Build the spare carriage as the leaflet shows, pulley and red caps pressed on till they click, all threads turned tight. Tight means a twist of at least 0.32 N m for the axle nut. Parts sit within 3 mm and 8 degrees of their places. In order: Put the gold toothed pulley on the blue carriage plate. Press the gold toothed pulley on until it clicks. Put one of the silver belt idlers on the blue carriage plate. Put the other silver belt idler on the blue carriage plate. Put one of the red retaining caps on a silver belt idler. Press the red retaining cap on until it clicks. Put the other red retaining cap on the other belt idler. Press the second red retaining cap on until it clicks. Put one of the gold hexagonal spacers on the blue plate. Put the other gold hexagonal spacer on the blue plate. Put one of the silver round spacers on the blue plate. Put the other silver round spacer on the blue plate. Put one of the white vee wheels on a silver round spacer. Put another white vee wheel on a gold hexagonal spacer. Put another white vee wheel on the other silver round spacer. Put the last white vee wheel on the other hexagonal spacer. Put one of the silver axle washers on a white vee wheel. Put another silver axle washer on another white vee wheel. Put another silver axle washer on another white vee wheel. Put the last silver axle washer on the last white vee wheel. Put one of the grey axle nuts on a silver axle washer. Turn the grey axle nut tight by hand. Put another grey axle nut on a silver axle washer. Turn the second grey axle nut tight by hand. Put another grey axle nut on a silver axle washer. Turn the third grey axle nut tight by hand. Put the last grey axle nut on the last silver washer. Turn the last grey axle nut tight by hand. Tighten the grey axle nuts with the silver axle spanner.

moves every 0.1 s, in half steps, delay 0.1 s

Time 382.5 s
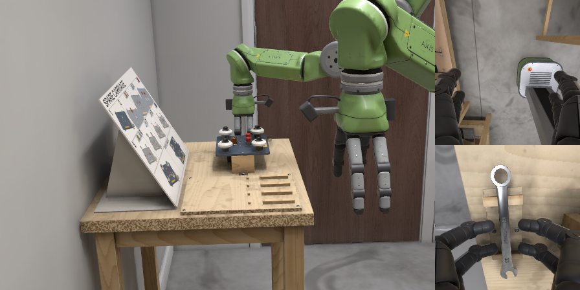C518 R515629659500600500493499400034t518474630i518524631m482524631r482476630e581563619 L550586450500600500501500600126t518574647i518426647m482426647r482574647e614551484

R514408458
R515404454500498498500t500499501
R513408452t500500501
R513416452t500501500
R512430457t500501499
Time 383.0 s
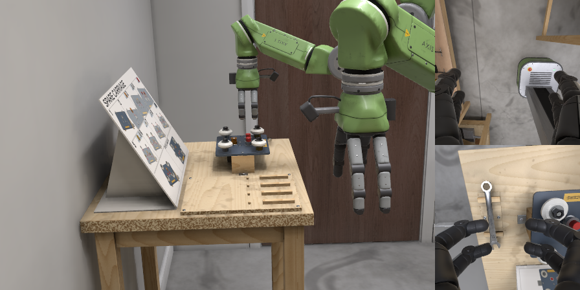C518 R518609650499600500494500400045t518469631i518530631m482530631r482470630e585563613 L550586450500600500501500600126t518574647i518426647m482426647r482574647e614551484

R510442463
R507458475
R505474487
R504488496
hold
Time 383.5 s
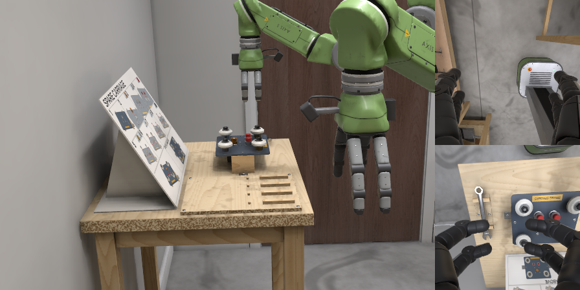C518 R521593641499600500494500400044t518470630i518530631m482530631r482470630e586558610 L550586450500600500501500600126t518574647i518426647m482426647r482574647e614551484

hold
R502498500
hold
hold
hold
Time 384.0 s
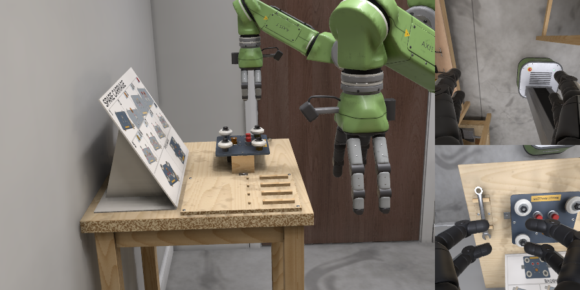C518 R521593641500600500494500400044t518470630i518530631m482530631r482470630e586557610 L550586450500600500501500600126t518574647i518426647m482426647r482574647e614551484

hold
hold
hold
hold
hold
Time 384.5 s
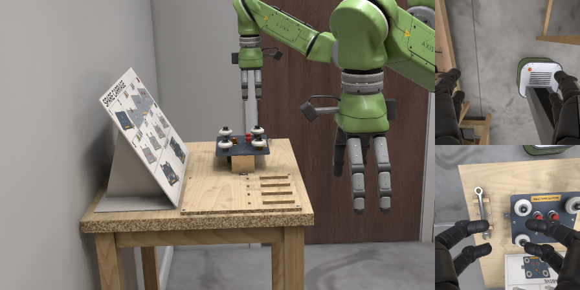C518 R521593641500600500494500400044t518470630i518530631m482530631r482470630e586557610 L550586450500600500501500600126t518574647i518426647m482426647r482574647e614551484

done
